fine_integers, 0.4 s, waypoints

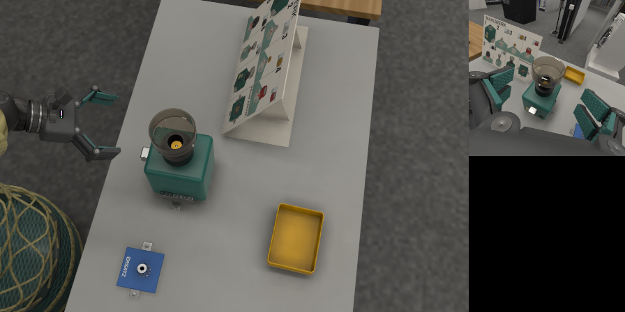R 635 82 339, 84 12 -53, 8 -99 -9, 112. Camera 868 -387 1275, 1 39 -92, 100 -3 0
63531,8194,33891,-26446,-380,-14647,11190

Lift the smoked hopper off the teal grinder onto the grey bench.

70569,5683,31383,-25645,-5357,-13410,11195
